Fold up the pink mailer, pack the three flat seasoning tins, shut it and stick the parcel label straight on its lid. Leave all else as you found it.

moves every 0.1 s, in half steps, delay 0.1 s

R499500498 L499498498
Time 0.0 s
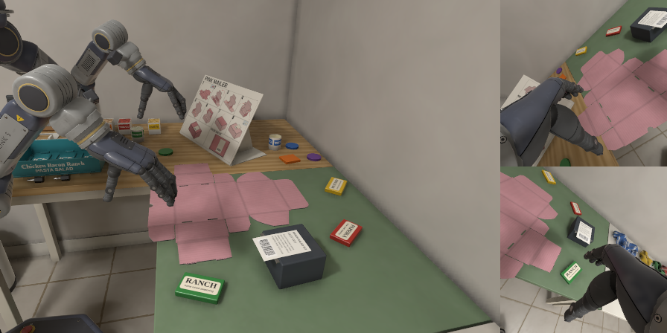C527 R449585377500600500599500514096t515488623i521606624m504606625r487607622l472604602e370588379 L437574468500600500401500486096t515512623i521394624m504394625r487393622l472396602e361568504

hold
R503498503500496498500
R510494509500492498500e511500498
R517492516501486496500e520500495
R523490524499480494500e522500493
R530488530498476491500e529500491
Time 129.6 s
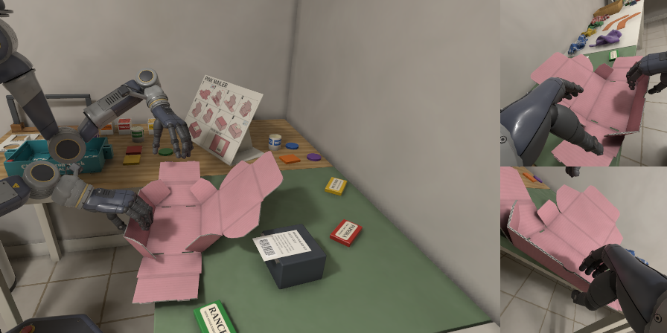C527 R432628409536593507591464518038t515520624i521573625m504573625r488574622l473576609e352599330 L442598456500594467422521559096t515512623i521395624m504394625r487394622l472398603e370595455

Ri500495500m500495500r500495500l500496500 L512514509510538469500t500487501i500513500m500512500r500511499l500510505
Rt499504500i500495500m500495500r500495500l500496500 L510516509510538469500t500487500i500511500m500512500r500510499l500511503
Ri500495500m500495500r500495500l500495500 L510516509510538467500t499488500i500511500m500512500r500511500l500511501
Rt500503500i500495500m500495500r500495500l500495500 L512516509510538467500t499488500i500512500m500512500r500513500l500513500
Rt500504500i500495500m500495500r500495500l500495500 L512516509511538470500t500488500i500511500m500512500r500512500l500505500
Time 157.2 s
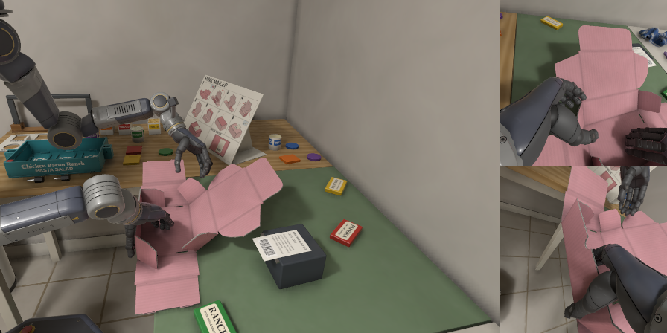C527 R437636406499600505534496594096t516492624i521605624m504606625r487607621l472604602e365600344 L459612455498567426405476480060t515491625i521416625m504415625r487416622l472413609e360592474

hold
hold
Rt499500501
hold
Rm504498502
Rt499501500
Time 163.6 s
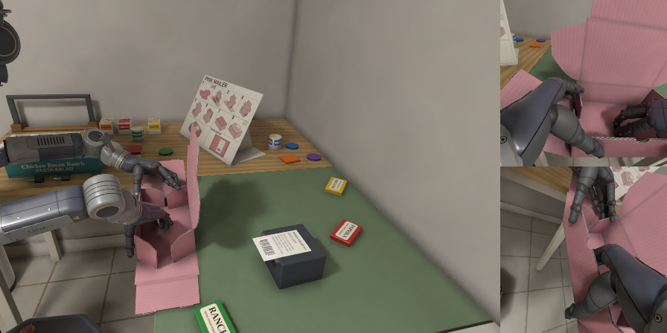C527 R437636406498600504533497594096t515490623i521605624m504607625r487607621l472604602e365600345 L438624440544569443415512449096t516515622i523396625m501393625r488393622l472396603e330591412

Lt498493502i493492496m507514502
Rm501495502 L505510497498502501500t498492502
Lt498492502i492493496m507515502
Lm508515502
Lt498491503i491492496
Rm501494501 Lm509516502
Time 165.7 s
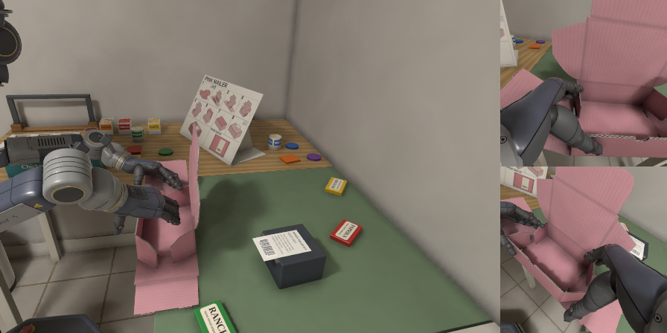C527 R446609387486593533587495550096t515488623i521605624m504606625r487607621l472604602e365600345 L438624439544569443415513450096t514512623i523394624m502392625r488393622l472396603e330591412

R538492445522548518500 Lt500494501i483496495m511523501
R523496464514530510500 Lt500495500m511524501
hold
Li482496495
Lt500494502m511525501
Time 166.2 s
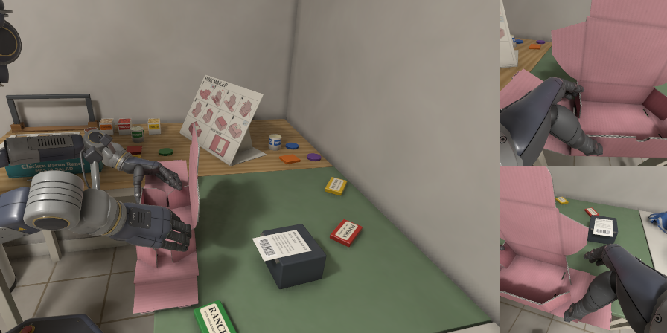C527 R454607376489585552598501518096t515488623i521605624m504606625r487607621l472604602e366600345 L438624439545569443415513450096t515512622i523395624m503393625r488393622l472396603e330591412

Li481497495
hold
Lt500493502i480495494m511524501
R496500501 Lt500494501
Li479494494
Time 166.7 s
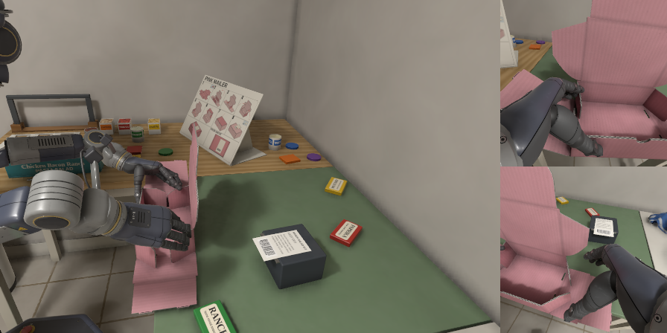C527 R454607376489585552598501519096t515488623i521605624m504606625r487607621l472604602e366600345 L439624439544569443415514450096t514513622i523396625m503394625r488393622l472396603e330591412

hold
Li479494493m512525501
Lt500494501
Li479493493
Lt500494502i479493493
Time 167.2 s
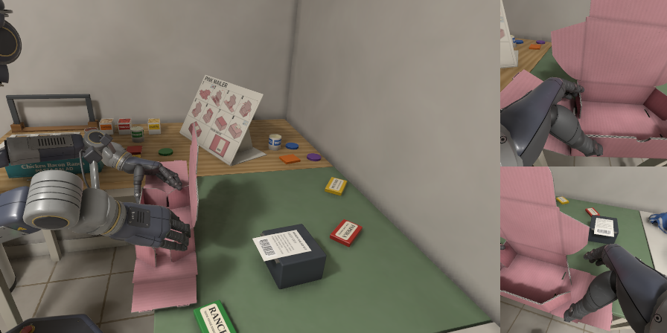C527 R454607377489585552598501519096t515488623i521605624m504606625r487607621l472604602e365600345 L438624440544569443415514450096t515512622i523395625m503394625r488393622l472396603e330591412

Li479493493
Li479492493
Lt501494501i479492492
Li479491492m512526501
hold
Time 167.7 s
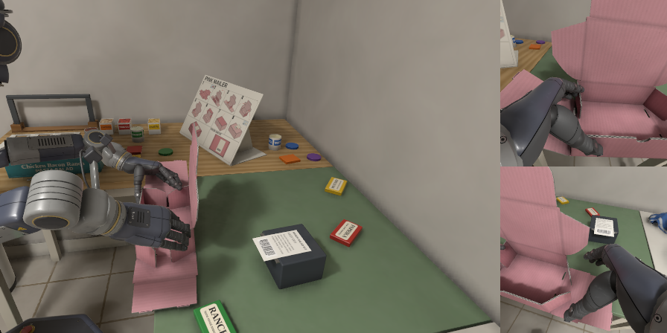C527 R454607377489585552598501519096t515488623i521605624m504606625r487607621l472604602e365600345 L438624440544569443415513450096t515513622i524395625m503394625r488393622l472396603e330591412

Lt500495501
Li479491492
Lt500494502
Lm513527501
Lt499494502
Lt499495501i479490492
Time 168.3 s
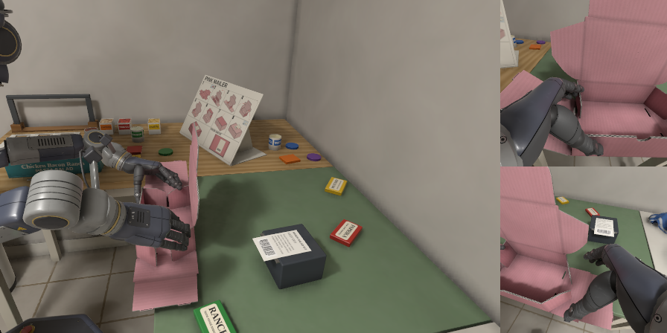C527 R454607377489585552598501519096t515488623i521605624m504606625r487607621l472604602e365600345 L438624440545569443415514450096t516513622i524395624m503393625r488393622l472396603e330591412

hold
Li478490491
Lm512528501
hold
hold
hold
hold
Lm512529500
hold
Li478490491
hold
Lm512530500
Li478489491
hold
hold
hold
Lt499495501m512531500
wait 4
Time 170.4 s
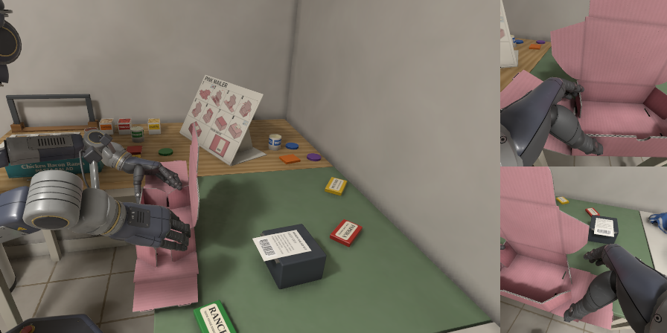C527 R454607377489585552598501519096t515488623i521605624m504606625r487607621l472604602e365600345 L438624439544569443415513450096t515512623i524394624m503393625r488393622l472396603e330591412

Lm511532500
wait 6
Lm511533500
hold
R500504500t500509502i500496501m500496500r500495500l500497502 Lm511533499
R503528503500502500500t500517502i500488501m500488500r500487500l500491505
R507554506500504500500i500489500m500488500r500487500 Lt498495501
R506566508500504500500t499510500i500492499m500488500r500488500l500491504
R506568508t499508499i500491499m500488500r500487500l500490503
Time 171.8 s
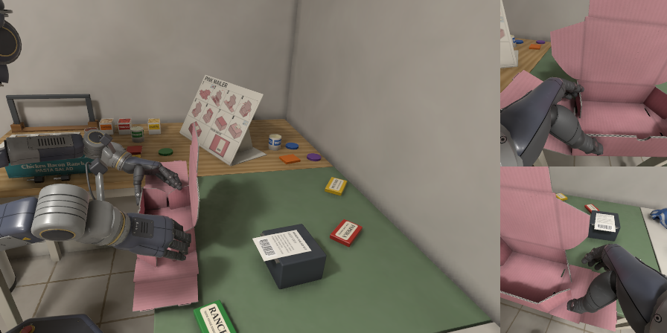C527 R455615377490585552598501517074t516504625i521592626m504594625r487593621l472596607e363600344 L438624439544569443415513450096t515512623i524394624m503394625r488393622l472396603e330591412

R505566512500502500500t500508499i500489500m500488500r500494500l500490502
R500560516t501508500i500495500m500498500r500496500
R494538532t500502500i500498500m500498500r500497500l500497500
R491514547t500508500i500495500m500497500
R488502549t501520497i500488499m500492499l500499500 Lm511532500
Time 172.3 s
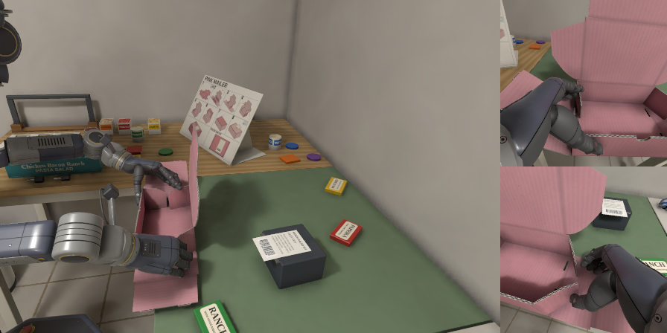C527 R455630385490585552599501516053t515514624i521581625m504583625r487582621l472584609e359600342 L438624439544569443415513450096t515512623i524394624m503394625r488393622l472396603e330591412

R489500545500502500500t500502500i500498500m500499500r500496500l500496500
R489500536500512500500t500491500i500504500m500501500r500499500l500499500 L499510496
R488500534500522500500t500485501l500501500
R486500532500536500500t501488500i502506500
R487498528500548500500t502491500r500501500 Lm511531500
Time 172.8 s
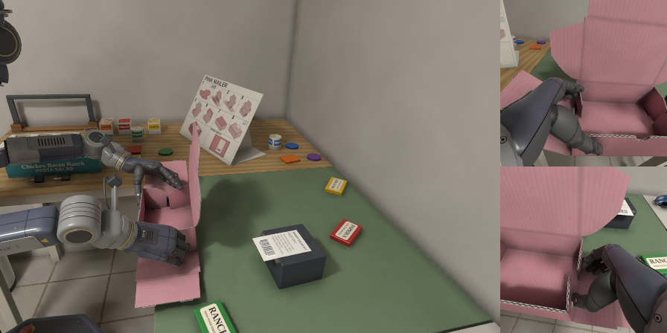C527 R453630392497585552600501503051t513514624i519580625m504581625r487581621l472583609e356600340 L438624440545569444415514449096t515512623i524394624m503394625r488393622l472396603e330591412

R490496522502538499500t503493500
R494496515502516499500i502501501
R499496494502494500500t503497501
R506492468500480500500t502501500i502499500 Lt500495500
R493486436501480502500t500510500i501495500m500498500
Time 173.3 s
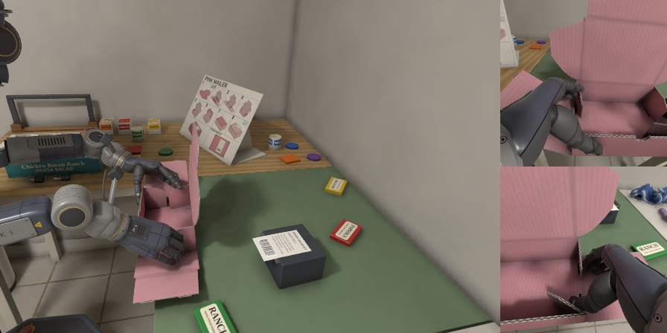C527 R453630393506585552599501486058t516509625i521583626m504581625r487581621l472583609e353600336 L438624440544569443415513450096t514512623i524393624m503394625r488393622l472396603e330591412

R470482412503486505500t500518498i499491499m500496499 Li478490491
R454480402503492505500t499501500i499499500m500501500e451490474
R448478403503496505500m500502500
R445480404503496505500 Li478491491
R445480406504496507500 Lt500496501m511530500
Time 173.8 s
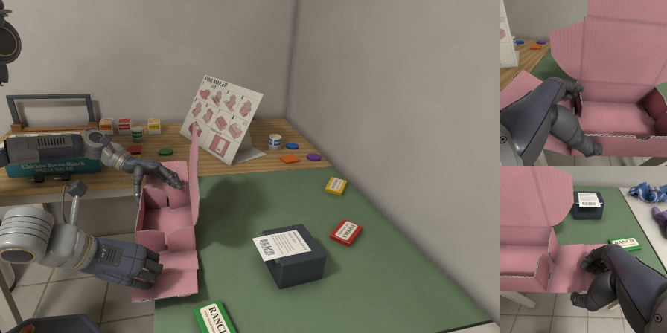C527 R443624369498584554600505495050t515515624i521580625m504581625r487581621l472583609e343598332 L438624440545569443415514449096t515512622i524393624m503394625r488393622l472396603e330591412

R460486435 Lm511530501
R484494473t500499500
hold
hold
hold
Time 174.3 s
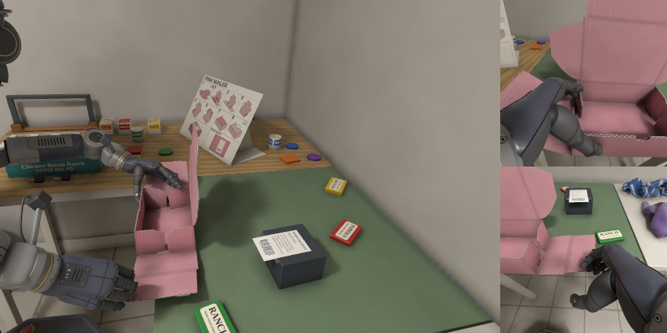C527 R436622358495583556600508497052t515513624i521580625m504581625r487581621l472583609e337596331 L438624440545569443415514450096t515512622i524394624m503395625r488393622l472396603e330591412

hold
hold
R502502500
Li478491492
hold
hold
Lm511529501
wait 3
Lt501496501
hold
hold
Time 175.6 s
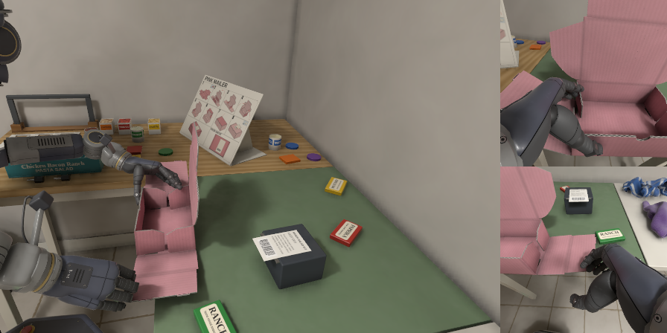C527 R436622358495583556600508497053t515513624i521580625m504581625r487581621l472583609e337596331 L438624440545569444415514450096t515512622i524394624m503395625r488393622l472396603e330591412

Lm512528500
Lt500495501
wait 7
Lm512527500
Lt499496501i478492492
hold
Lt499495501
hold
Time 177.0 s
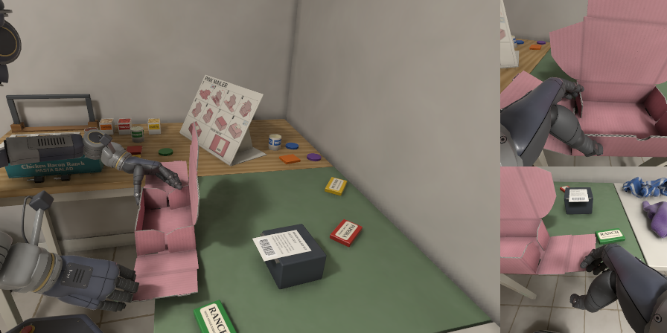C527 R436622358495583556600508497053t515513624i521580625m504581625r487581621l472583609e337596331 L438624440545569443415514450096t515512622i524394624m503395625r488393622l472396603e330591412

hold
hold
hold
hold
Lm512526500
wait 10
Lm512525501
hold
hold
hold
hold
hold
hold
hold
Li478491492
hold
hold
hold
Lt500496501m513524500
hold
hold
hold
hold
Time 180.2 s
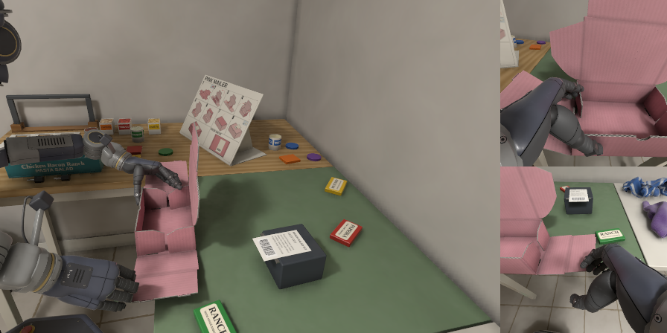C527 R436622358495583556600508497053t515513624i521580625m504581625r487581621l472583609e337596331 L438624440545569443415514450096t515512622i524393624m503394625r488393622l472396603e330591412

hold
hold
Lm513524501
Li478492492
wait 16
Lm513523501
hold
hold
hold
hold
hold
hold
hold
hold
hold
hold
hold
R492528475501514494500
R487558453503526488500 Lm513523502
R491568463503522488500
R505560487501512494500
R525540508500506498500 Lt499496501i478493493
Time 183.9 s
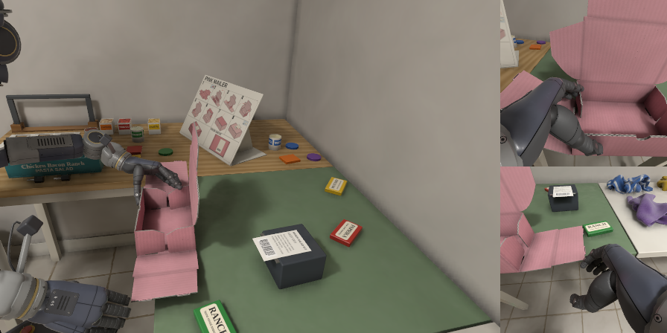C527 R435632352507582557599502485053t515513624i521580625m504581625r487581621l472583609e328592328 L438624440545569443415514450096t515512622i524393624m504394625r488393622l472396603e330591412

R535512519500500500500 Lm513523501
R525478514500492500500
R511452505500482500500 Lt499495501
R505436503502466499500
R506430508505450495500
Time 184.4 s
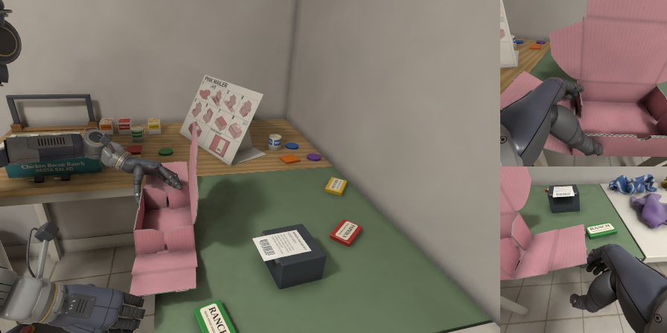C527 R441632354506581558599501489053t515513624i521580625m504581625r487581621l472583609e335595331 L438624440544569443415514450096t515512622i524393624m504394626r488393622l472396603e330591412

R511434515503442486500
R514446520500438482500
R515454524497436479500
R518456529496436474500
R518460537493438471500i500501500
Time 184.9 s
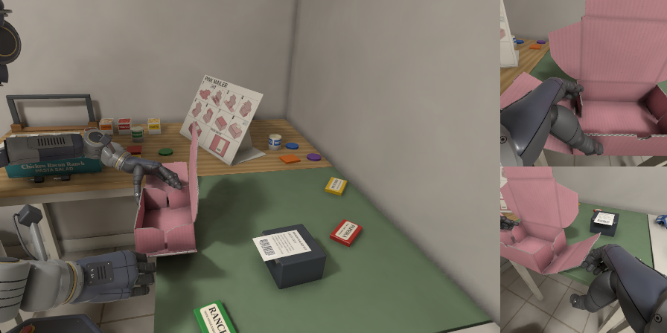C527 R443616358485582556591489541053t515513624i521580625m504581625r487581621l472583609e361600345 L438624440544569443415513450096t516512622i524393624m504394626r488393622l472396603e330591412

R518464544491442469500 Lt498495501
R519468550492444465500 Lm513522500
R519470556493446461500i501501500
R518478562496452456500
R515486565501456453500 Lt497495501
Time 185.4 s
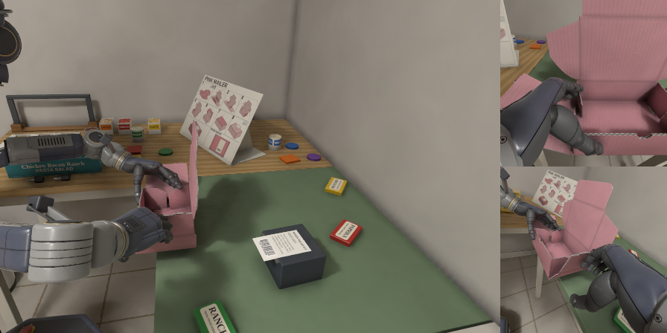C527 R449606370486590541549470582053t515513624i521580625m504581625r487581621l472583609e380596352 L438624440544569443415513449096t516512622i524393624m504395625r488393622l472396603e330591412

R512494567503462453500
R513502565507470456500
R510514558512480458500
R508528553518488459500 Li478494493
R505542548519496457500i499504500
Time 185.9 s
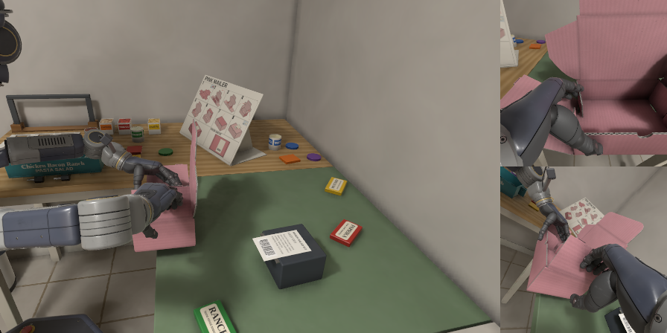C527 R454606387511589544504455589052t515513624i522578625m504581625r487581621l472583609e380596353 L438624440544569443415513450096t515512622i524393624m504395625r488393622l472396603e330591412

R506550543515504456500i499506501
R506554534503508455500i500505501 Li478495494m512521501
R508552527492510457500
R505534514492508473500 Li478494494
R501514504496504491500 Li478493494
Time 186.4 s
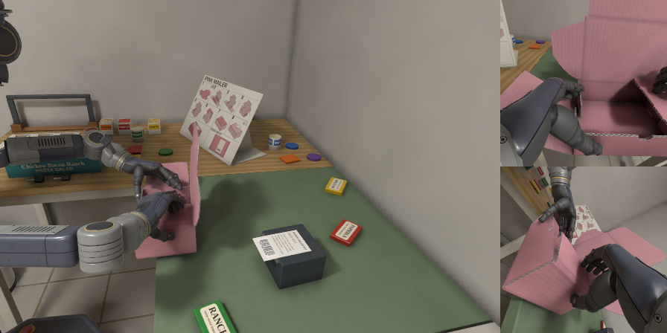C527 R457617398545574550486451586054t515513624i521583626m504581625r487581621l472583609e366599348 L438624439544569443415513450096t514512622i526394624m505395625r488393622l472396603e330591412

hold
Ri500499499 Lm510521501
Rt500502500i500498499 Lt500496501i478494494
Li478494494
Ri501497500 Lm510520501
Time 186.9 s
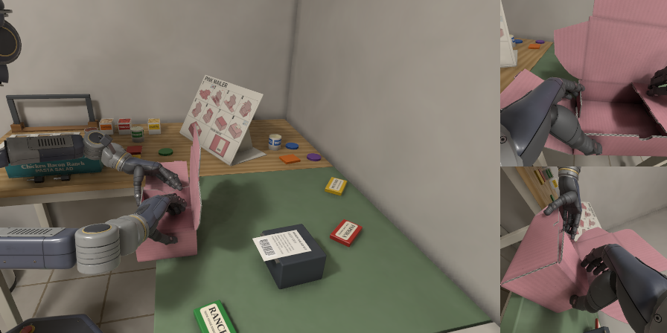C527 R458619398549573548485453587056t515511624i521584625m504581625r487581621l472583609e364599347 L438624439544569443414513450096t514511622i526394624m506394625r488393622l472396603e330591412

Rt501503500i501496500 Lm509520501
Lt500496500
Rt501504500
Ri501495500 Lt501496501
Lt501496501
Rt500505500 Lm509519501
Ri500495500 Li478493493
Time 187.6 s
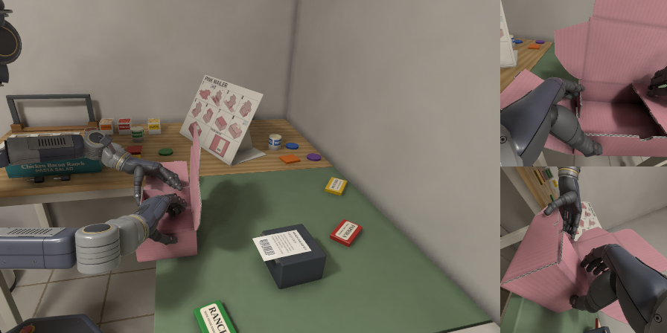C527 R458619398549573548485453587055t515511624i521582625m504581625r487581621l472583609e364599347 L439624439544569443414514450096t514512622i526394624m505395625r488393622l472396603e330591412

Ri500495501 Lt501495501
Rt501505500 Lm508519502
hold
Rt501505500 Lm508519502
Rt501506500i500496499 Lt502496501i478493493
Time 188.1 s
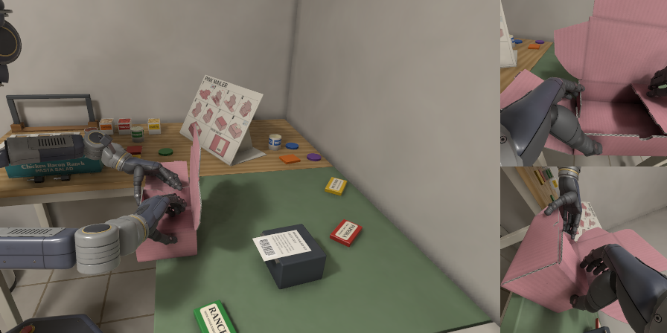C527 R457619398549573548485453587054t514512624i521581626m504581625r487581621l472583609e364599347 L438624439544569443414514450096t515511622i526394624m505394625r488393622l472396603e330591412

hold
Lm507519502
Rt502506500 Lm507518502
Ri499497500
Ri499498500
Lm507518502
Li478493493
hold
Rt502505499i501499499
Lm507518502
Lt502496501
Ri501498500 Lm506518502
Rt502504500
Li478493493
Li478493493m507517502
Ri501498500
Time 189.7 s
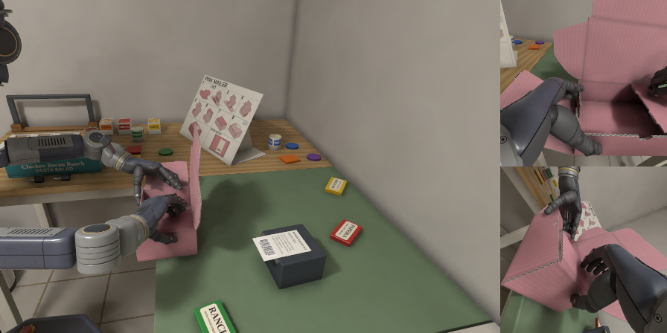C527 R458619398549573548485453587052t515513624i521580625m504581625r487581621l472583609e365599347 L438624439544569443414514450096t515511622i525394624m504394625r488393622l472396603e330591412

Ri501498501 Lt503496501
Rt502504500
Ri500499501
Li478493493
Rt502503501
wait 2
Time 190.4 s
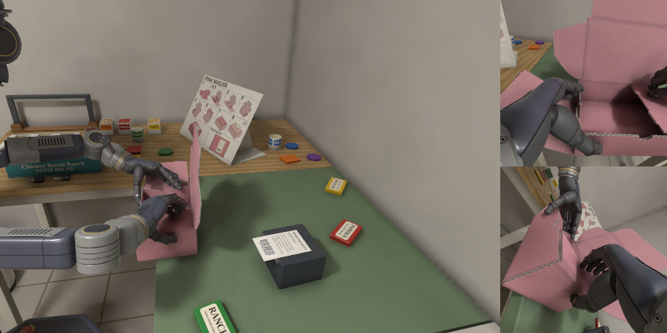C527 R458619398549573548485453587052t515513624i521580626m504581625r487581621l472583609e365599347 L438624439544569443414514450096t515511622i525394624m504394625r488393622l472396603e330591412

Ri500500499
hold
Lm507517503
Rt501504499i501500500
hold
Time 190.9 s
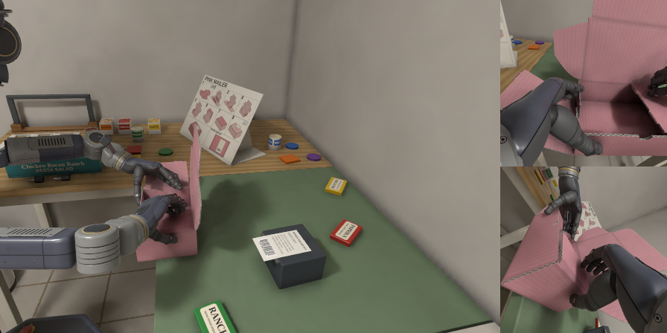C527 R458619398549573548485453587053t515513625i521580625m504581625r487581621l472583609e365599347 L438624439544569443414514450096t515511622i525394624m504394625r488393622l472396603e330591412

Li478492493
hold
Lm507516502
Rt501503500
hold
Li478493493
R499506504497502497500t501501500i500495500m500495500r500495500l500495500 Li478493493m506516501
R500518502488506489500 Li478493493
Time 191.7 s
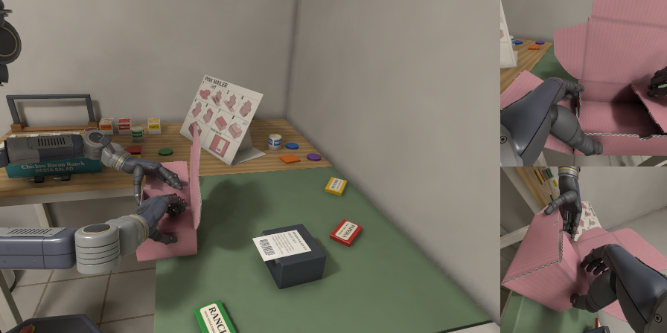C527 R458619398549573548486453587052t515513624i521581625m504581625r487581621l472583609e365599347 L438624439544569443414514450096t515511622i525394624m504394626r488393622l472396603e330591412

R500528502480506483500t500501500i500495500m500495500r500495500l500495500 Li478493493
R500532502474506481500t500501500i500499500m500496500r500495500l500495500 Li478493493
R500530502469506482500i500501500m500496500r500495500l500495500 Lm507516502
R498528501469504482500i500501500m500496500r500495500l500495500 Lt501496501
R498526500471502485500m500496500r500495500l500495500
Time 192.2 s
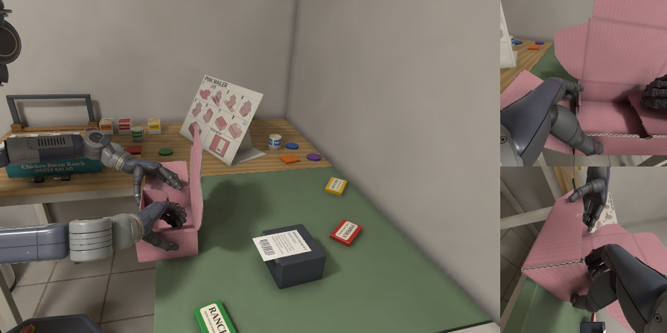C527 R458626398562573529485475596048t515513624i521580625m504573625r487572621l472574609e360600343 L438624439544569443414514451096t516511622i524393624m503394625r488393622l472396603e330591412

R499524498472500489500t500505500i500498500m500499500r500499500l501500500
R500522498473500491500t501508500i500496500r500501500l500502500 Lm508517502
R500518498475500494500t501508500i500495500m500498500r500501500l500501500 Lt500495501
R499514498478500497500t500506499i500495499m500497499r500499500l500498500 Li478494493
R499512498486500499500t500505499i500495499m500496499r500498500
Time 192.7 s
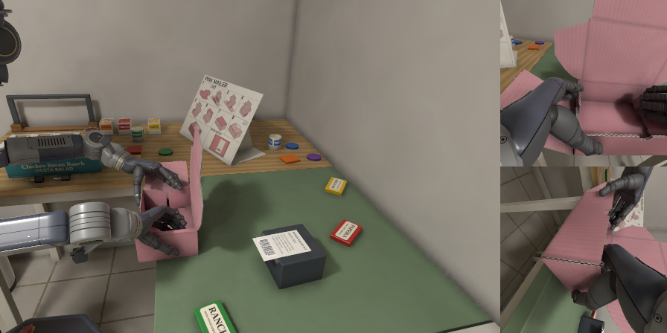C527 R458631396569572510484502599036t515522624i521576625m504571625r487570621l473572609e358600342 L438624439544569443414514450096t516511622i524393624m503394625r488393622l472396603e330591412

R499510498496500499500t500504499
R499504496504500499500t501504500i500496500m500497500
R499500494510502500500t501506499i500494499m500495499r500499500l500499500
R502494492514502501500t501507499i500493499m500494499r500497500l500497500
R502490492514500501500t501509498i500494499r500496500l500496500
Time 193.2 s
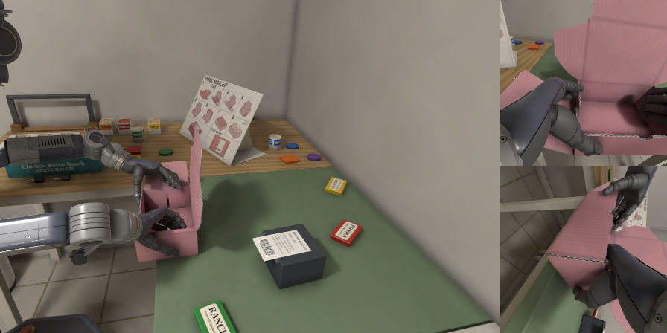C527 R458632395569572512483499599026t516528623i521571624m504567625r487568621l473570609e358600342 L438624439544569443414514450096t516511622i524393624m504394625r488393622l472396603e330591412

R502488492512500501500t500508499i500495500m501495500r500496500l500496500
R502490492510502500500t500508498i500495500m501494499r500497500l500497500 Lt500496501
Rt500509497i500494499m500493498r500496500l500497500 Li478495494
R500496498504500501500t501510497i500494499m500492498r500497499l500496500
Rt501510497i500495499m500493498r501496499
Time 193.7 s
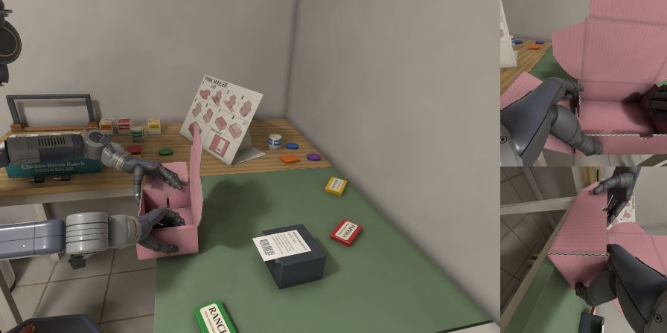C527 R459630394568571517484491598012t516535622i521562624m504563625r487564622l473564609e358600341 L438624439544569443414514450096t516511622i524393624m503394625r488393622l472396603e330591412

Rt501511497i500495499m500494499r501496499 Lt499495501
Rt501513496i500495499m500494499l500498499 Lm509517501
Rt501514495i500496499m500494498r500497499l500497499
Rt501516495i500496499m500494498r500497499
Rt501517494i500495499m500493498l500498500 Lm509518501
Rt502519493i500494499r500496499 Li478496494
Rt502521492i499493498m501491497
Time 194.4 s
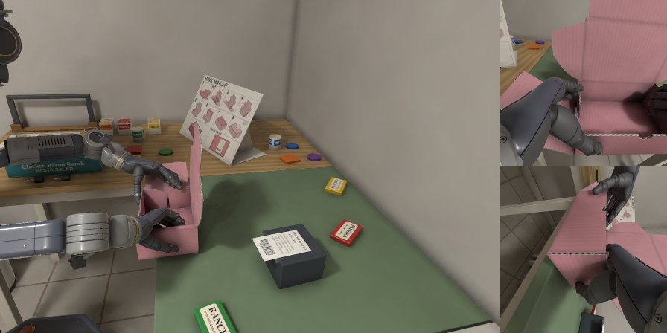C527 R459630394567572518484491598005t516537622i521556623m504558625r488561621l473563609e358600342 L438624439544569443414514450096t516511622i524393624m504394625r488393622l472396603e330591412

R498498501502500499500t502522491i499492497m501490496l500497499 Lt499496501
Rt502524490i499491497m501490496r500496498
Rt503525489m500489496r500495498 Lt498495501
R500498500t503526488i500490496
R500498500t503528487m500489495r501496499
Rt503527488 L499510498501500506500
R500502500500500498500t502522491i500494497m501491495r501497499l500498500 L499508494511498513500
R500506500499500498500t502517493i500496498m501492496r500497499l500499500 L500504492522498518500
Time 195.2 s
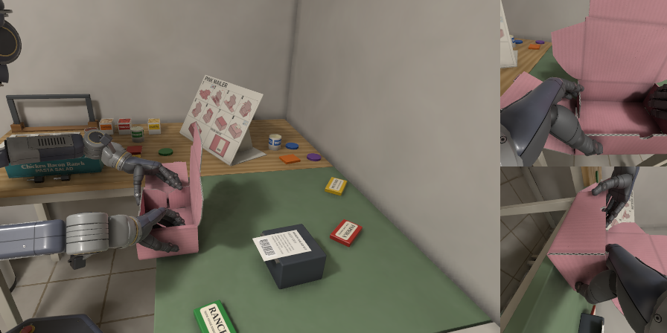C527 R459630394567572518484491598004t516537623i521555624m503557626r488560622l473563609e358600342 L438624439544570443414513450096t515511622i524393624m504394625r488393622l472396603e330591412

R500506500497500497500t502514495i500497499m501493497r500498499 L502502492528496521500i479496494
R500506500497500495500t501512496i499498499l500499500 L501498494528496521500e511492482
R500508502497500495500t501510497m500493497 L500492498524496518500t500496501
R500508500497502497500t500509497i500498499r500499500 L500482500517496514500t501496501i481497495
Rt500508497m500494497 L499464506508496508500m509515501
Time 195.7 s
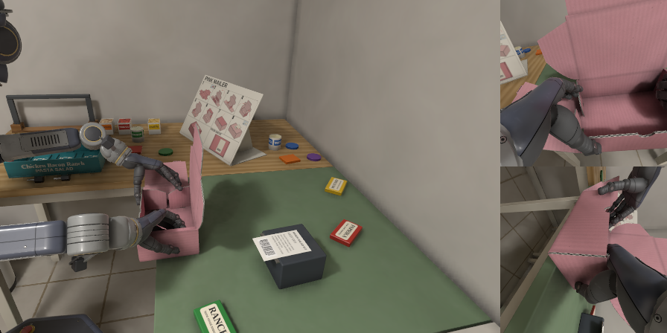C527 R459631394569570516483494598005t516536623i520556624m504558626r488560621l473562609e358600341 L439623438533588465414513451096t513511622i521393624m504397626r488393622l472396603e331589408

Rt500508498i500499500 L496452507t502495501i482495494m510512501
Rt500507498m501493497 L496466507m510510501
Rt500506498i500497499 L498484508i482493493m510509500
Lt501499501i493495497m505501500
R498500500t500503499i500499500m500495498 Lt500504500i503498499m499493499
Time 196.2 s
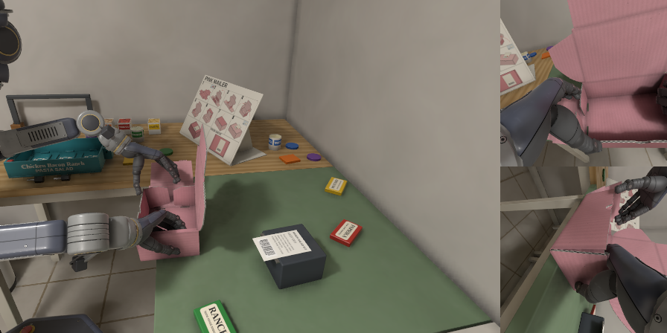C527 R459632394570570515483495599006t516536623i521557624m504557626r488560621l473562609e357600341 L438616439530590469414511450093t515507623i515395624m506403627r488393622l472396603e333589408

Ri500500501 Lt500504500i506499500m497492499
Lt500503500
Rm501495498 Li503501501
Rt500502500i500501500
Lm500499500
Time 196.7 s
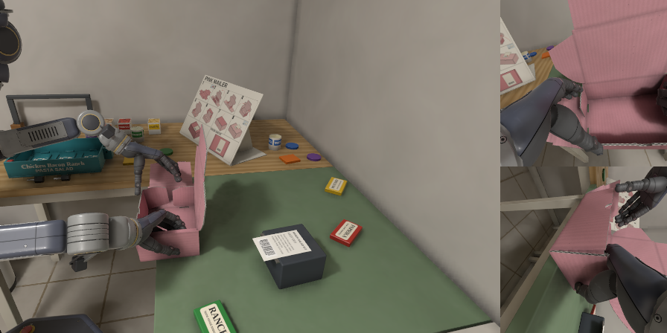C527 R459632394570570515484495599007t516536623i521557625m503557626r488560621l473562609e357600341 L438616439530590468414511450096t515512623i521394624m503395625r488393622l472396603e333589408

R498498500t500508498i500499499m500495498r500499500 L481492520496502501500
R498496500504500501500t501515495i500495498m500493497 L453482548491504504500
R498496500508500500500t501516494i500495498r500498499l500499500 L436476567486504505500
R498494500510500500500t502516494 L431474572484504504500e522514520
R498494500508500502500t502519492i499493498m501491496r500498499 L431472572486504505500e532520528
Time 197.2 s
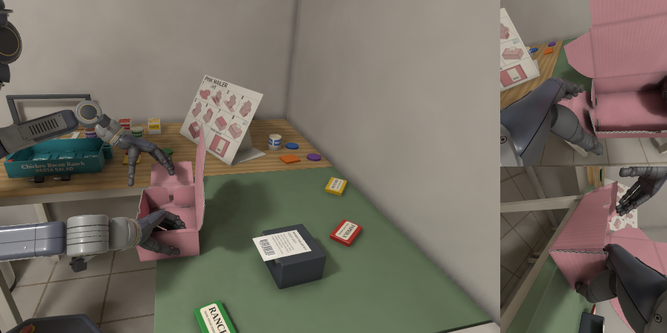C527 R459631394569570517484492598005t516537624i521557624m503557626r488559621l473561609e357600341 L430613448528588462413506451096t515512623i521395624m503394625r488393622l472396603e333591411

R500494500508500502500t502522491i499491497m501490496l500499500 L431472570486504507500e536524546
R500502502498498500500t502525489i499489496m501489495 L431474570484506506500
R497516503480498497500t503528487i499487495m501488494r500498499l500499500 L431474572484506506500
R497524503476500496500t503531484i499485493m501487493r500498499l500498500 L448482553488504505500
R496532499486500497500t503527487i500487495m501488494r500498500 L475492525
